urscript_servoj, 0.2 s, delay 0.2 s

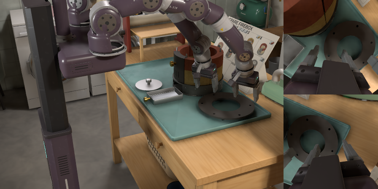R joints 11 68 25 47 24 30 -63, 614 -252 102, 25 16 -96, 53 -84 0, 76. L joints -39 74 14 52 -28 37 93, 518 -96 97, 25 16 -96, 54 -84 0, 76. Torso joints 919. Base. Camera -237 -1363 792, 30 84 -45, 93 -35 -4
servoj([0.1926, 1.1791, 0.4416, 0.8168, 0.4189, 0.5203, -1.1030]) # right
rq_move(49) # right
servoj([-0.6733, 1.2839, 0.2524, 0.9149, -0.4838, 0.6461, 1.6220]) # left
rq_move(48) # left
set_torso([0.919])
set_base([0.000, 0.000, 0.0000])

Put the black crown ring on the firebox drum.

servoj([0.1814, 1.3282, 0.3782, 0.7115, 0.4019, 0.5358, -1.0736]) # right
servoj([-0.6603, 1.4068, 0.2168, 0.8150, -0.4754, 0.6542, 1.5994]) # left
set_base([0.000, 0.000, 0.0003])
